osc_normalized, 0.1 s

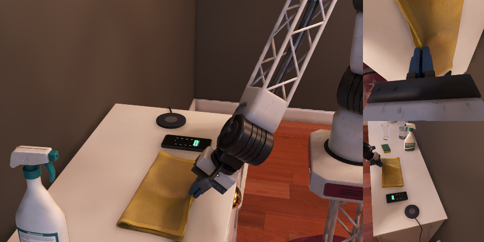R 485 623 56, 58 -2 -81, 81 -3 58, 3. Camera 327 1527 729, 19 -86 -47, -98 -21 0

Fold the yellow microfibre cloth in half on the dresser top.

[-0.013, 0.005, -0.039, 0.000, 0.000, 0.000, 1.00]
